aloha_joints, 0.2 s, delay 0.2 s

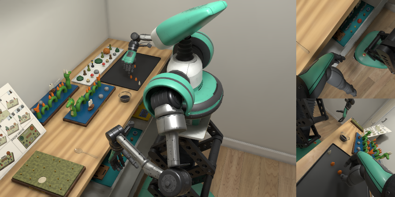R joints 40 68 -41 81 114 -81 -88, 441 -362 44, 1 7 -100, 3 100 7, 14, tips 15 26 124, 15 67 126, 6 44 74, -10 40 66, -21 39 59. L joints -34 45 9 140 45 -94 13, 181 268 -28, -61 10 -78, -74 26 61, 96, tips 15 12 123, 21 -106 124, 4 -106 125, -13 -107 122, -28 -104 102. Torso joints 292. Base. Camera -190 1032 1035, 27 -74 -62, -94 -35 1
[-0.598, 0.778, 0.150, 2.443, 0.782, -1.649, 0.225, 1.00, 0.015, 0.012, 0.123, 0.021, -0.106, 0.124, 0.004, -0.106, 0.125, -0.013, -0.107, 0.122, -0.028, -0.104, 0.102, 0.704, 1.185, -0.716, 1.414, 1.991, -1.410, -1.543, 0.15, 0.015, 0.026, 0.124, 0.015, 0.067, 0.126, 0.006, 0.044, 0.074, -0.010, 0.040, 0.066, -0.021, 0.039, 0.059, 0.292, 0.000, 0.000, 0.000]

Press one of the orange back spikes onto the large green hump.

[-0.598, 0.778, 0.150, 2.443, 0.783, -1.649, 0.225, 1.00, 0.015, 0.012, 0.123, 0.021, -0.106, 0.124, 0.004, -0.106, 0.125, -0.013, -0.107, 0.122, -0.028, -0.104, 0.102, 0.731, 1.186, -0.759, 1.409, 1.992, -1.405, -1.550, 0.15, 0.015, 0.026, 0.124, 0.015, 0.067, 0.125, 0.006, 0.044, 0.074, -0.010, 0.040, 0.066, -0.021, 0.039, 0.059, 0.292, 0.000, 0.000, 0.000]
